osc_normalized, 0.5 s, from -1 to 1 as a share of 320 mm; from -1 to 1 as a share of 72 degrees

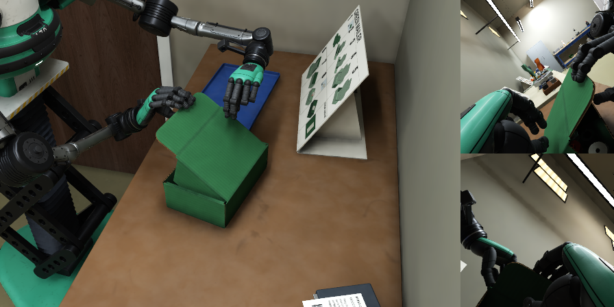R 463 52 960, 100 2 -7, 7 -1 100, 31, tips 15 25 124, 21 70 126, 4 70 125, -12 70 121, -28 76 109. L 571 70 954, -2 -57 -82, 1 82 -58, 9, tips 15 -35 124, 24 -59 125, 6 -59 125, -10 -40 66, -22 -39 59. Base. Camera 880 -891 1656, -24 73 -64, 95 31 0

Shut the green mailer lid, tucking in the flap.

[-0.013, -0.003, 0.188, -0.004, 0.334, -0.006, 0.37, 0.000, 0.000, 0.000, 0.000, 0.000, 0.000, 0.000, 0.000, 0.000, 0.000, 0.000, 0.000, 0.000, -0.005, 0.001, 0.000, 0.000, 0.000, 0.000, 0.000, 0.000, 0.81, 0.000, 0.000, 0.000, 0.000, 0.000, 0.000, 0.000, 0.000, 0.000, 0.000, 0.000, 0.000, 0.000, 0.000, 0.000, 0.000, 0.000, 0.000]
